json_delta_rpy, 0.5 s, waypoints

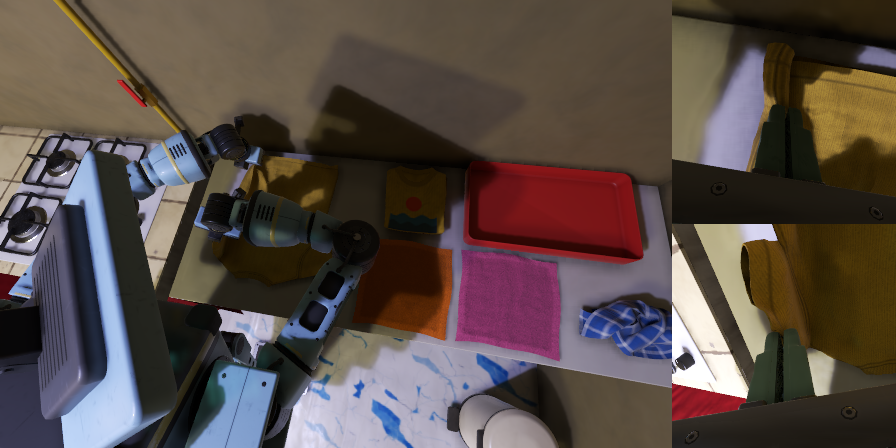R 419 32 112, 4 46 -89, -7 -88 -46, 3. L 686 19 58, 31 7 -95, -7 -99 -10, 2. Base. Camera 201 -427 898, 33 16 -93, 16 -98 -11

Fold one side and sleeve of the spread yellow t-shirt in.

{"right": {"position": {"x": -0.7, "y": -5.5, "z": 1.2}, "rotation": {"roll": 0.1, "pitch": -0.1, "yaw": 0.1}, "grip": 0.03}, "left": {"position": {"x": -0.2, "y": -0.5, "z": 0.0}, "rotation": {"roll": 0.0, "pitch": -0.1, "yaw": 0.1}, "grip": 0.03}, "base": {"forward": -0.1, "left": -0.4, "turn_left": 0.0}}
